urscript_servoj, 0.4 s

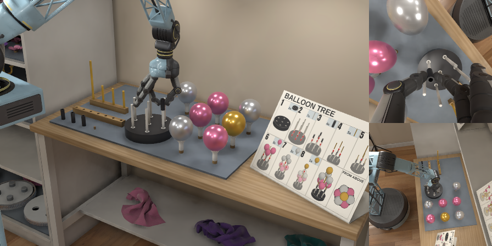R joints 30 50 32 102 -35 41 -120, 712 -68 168, -5 4 -100, -77 64 6, 10, tips 0 -18 175, 30 103 173, 0 15 177, -30 94 176. Torso joints 611. Camera -535 -1323 910, 67 61 -43, 68 -74 0
servoj([0.5207, 0.8808, 0.5505, 1.7793, -0.6059, 0.7144, -2.0941])
rq_move(238)
set_thumb([0.000, -0.018, 0.175])
set_index([0.030, 0.103, 0.173])
set_middle([0.000, 0.015, 0.177])
set_ring([-0.030, 0.094, 0.176])
set_torso([0.611])

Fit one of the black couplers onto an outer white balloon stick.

servoj([0.5204, 0.8820, 0.5497, 1.7797, -0.6065, 0.7136, -2.0937])
rq_move(233)
set_thumb([0.000, -0.021, 0.175])
set_middle([0.000, 0.017, 0.177])
set_ring([-0.030, 0.095, 0.176])
